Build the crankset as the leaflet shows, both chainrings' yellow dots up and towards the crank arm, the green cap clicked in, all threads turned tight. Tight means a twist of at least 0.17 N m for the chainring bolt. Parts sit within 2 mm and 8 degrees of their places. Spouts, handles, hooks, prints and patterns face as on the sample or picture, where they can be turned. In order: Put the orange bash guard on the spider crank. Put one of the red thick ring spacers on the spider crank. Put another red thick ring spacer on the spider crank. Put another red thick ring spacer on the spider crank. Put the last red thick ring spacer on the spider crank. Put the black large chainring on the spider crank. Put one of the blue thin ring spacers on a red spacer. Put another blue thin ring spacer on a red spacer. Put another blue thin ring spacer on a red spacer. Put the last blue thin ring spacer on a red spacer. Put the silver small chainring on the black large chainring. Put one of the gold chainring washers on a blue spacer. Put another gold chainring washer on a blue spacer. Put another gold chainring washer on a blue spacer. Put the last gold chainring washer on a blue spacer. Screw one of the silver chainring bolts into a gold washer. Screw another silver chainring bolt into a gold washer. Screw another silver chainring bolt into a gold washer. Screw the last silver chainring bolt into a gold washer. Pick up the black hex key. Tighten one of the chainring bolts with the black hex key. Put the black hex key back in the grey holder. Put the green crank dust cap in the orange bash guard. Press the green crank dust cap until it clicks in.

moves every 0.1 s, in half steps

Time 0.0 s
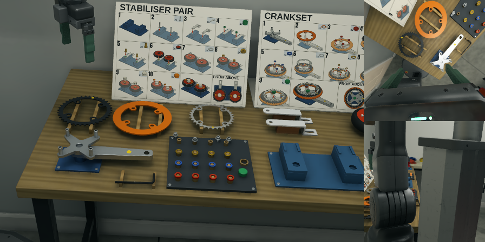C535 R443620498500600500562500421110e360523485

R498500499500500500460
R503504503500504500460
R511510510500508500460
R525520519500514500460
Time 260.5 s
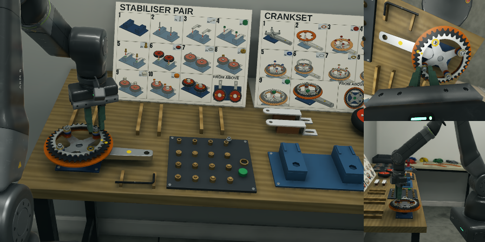C535 R455664478500600500409500459019e434535421

R499498497502394501500
R501500498501394498500
R501500498501392498500
R499498497500392500500
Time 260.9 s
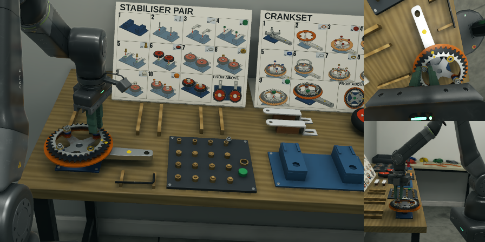C535 R455664478500600500478500402019e434535421

R499498497500392500500
R500498500500392500500
R500498500500394500500
R501498498500394500500
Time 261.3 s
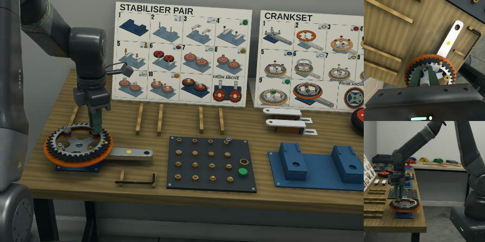C535 R455664478500600500556500417019e434535421

R499500497500392500500
R499500497500392500500
R499498497500394500500
R501498498500394500500
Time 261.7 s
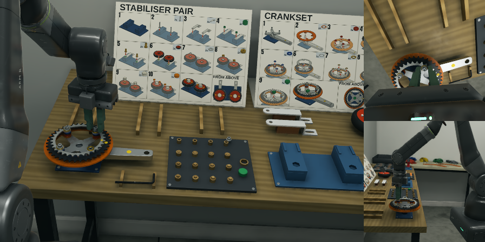C535 R455664478500600500599500484019e434535421

R501498498500392500500
R499498497500392500500
R499498497500392500500
R501500498501392498500
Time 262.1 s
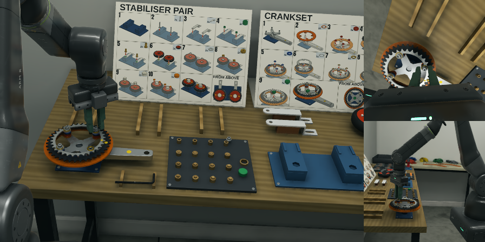C535 R455664478500600500578500562019e434535421

R501500498501394498500
R499498497500394500500
R498498499500392500500
R500498500500392500500
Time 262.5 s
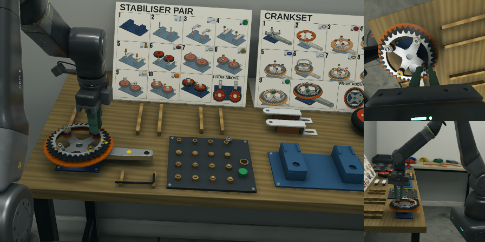C535 R455664478500600500518500598019e434535421

R501498498500392500500
R499498497500394500500
R499500497500394500500
R501500498500392500500
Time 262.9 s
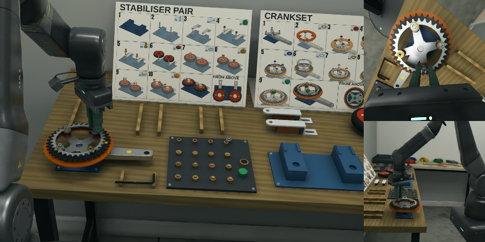C535 R455664478500600500432500574019e434535421

R501498498502392501500
R499498497502418501500
R499498497500462500500
R500498500500490500500
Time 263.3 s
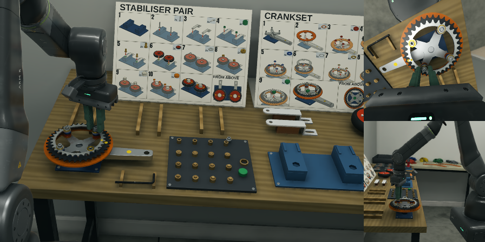C535 R455664478500600500406500534019e434535421

hold
R499500497500500500481
hold
hold
R501498498
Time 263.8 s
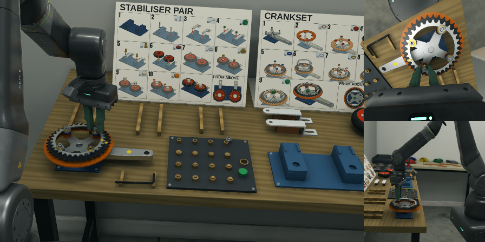C535 R455664478500600500406500534009e434535421

hold
hold
R501498498500526500500
R501498498500568500500
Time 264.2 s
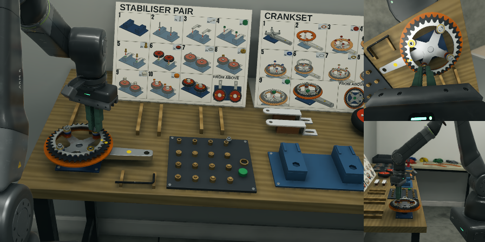C535 R455664478500600500409500541009e434535421

R501498498500598500500
R501498498500606500500
R501498498500608500500
R501498498500608500500
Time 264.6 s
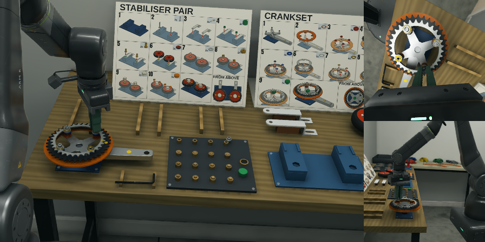C535 R455664478500600500464500593009e434535421

R501498498500606500500
R501498498500606500500
R501498498500608500500
R501498498500608500500
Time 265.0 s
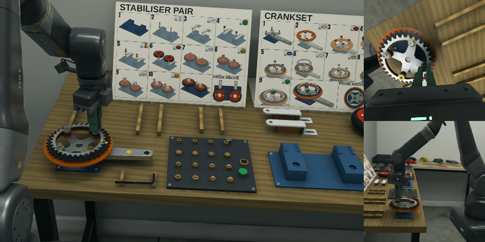C535 R455664478500600500544500590009e434535421

R501498496500608500500
R501498496500608500500
R501498496498608499500
R501498496498606499500
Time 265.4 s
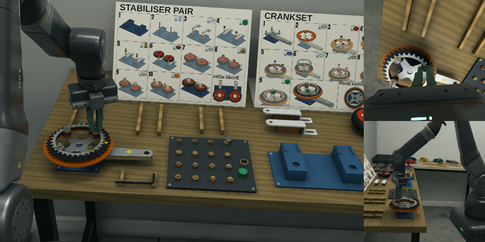C535 R455664478500600500596500529009e434535421

R501498496500606500500
R499498496500608500500
R499498496500608500500
R499498496500608500500
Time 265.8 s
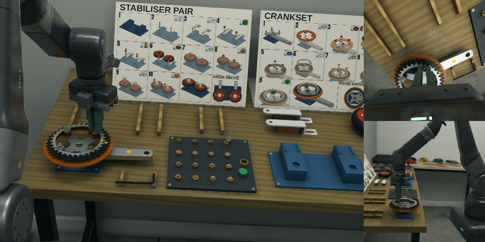C535 R455664478500600500591500459009e434535421

R499498496499608502500
R499498497499608502500
R499498497500608500500
R499498497500606500500
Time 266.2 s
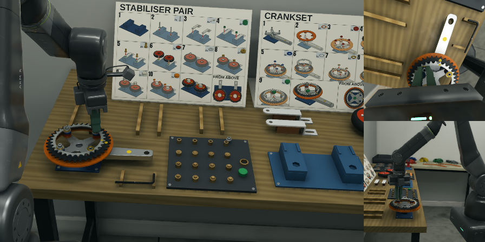C535 R455664478500600500521500402009e434535421

R499498497500606500500
R499498497500608500500
R499498497500608500500
R499498497500608500500
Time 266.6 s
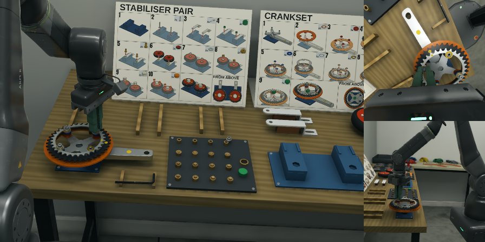C535 R455664478500600500443500418009e434535421

R499498497500608500500
R499498497500606500500
R501498498500582500500
R501498498500540500500
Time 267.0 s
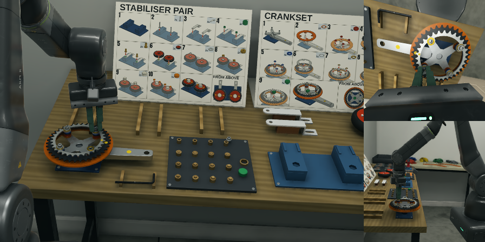C535 R455664478500600500402500478009e434535421

hold
hold
R501498498502500501510
R501498498500500500509
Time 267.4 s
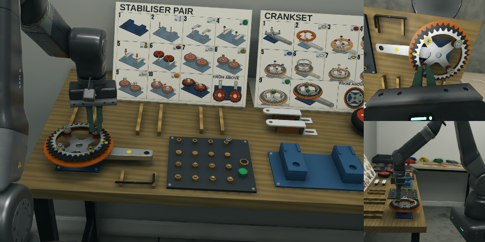C535 R455664478500600500402500482009e434535421

hold
hold
R499500497502492501500
R499500497502456501500
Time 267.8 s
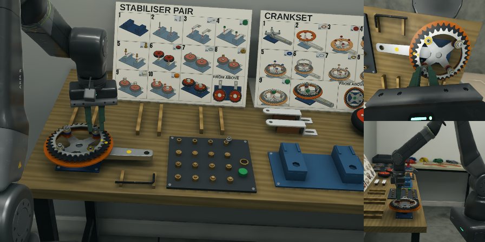C535 R455664478500600500402500480018e434535421

R499498497500418500500
R499498497501402498500
R500498500500400500500
R501498498500400500500
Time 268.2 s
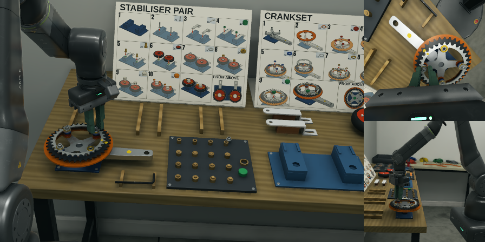C535 R455664478500600500437500422018e434535421

R501500498500400500500
R499500497500398500500
R498498499500398500500
R499498497500400500500
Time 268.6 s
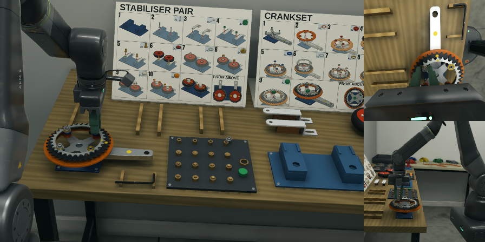C535 R455664478500600500500500400018e434535421

R499498497500400500500
R501498498500398500500
R501498498500398500500
R501500498500400500500
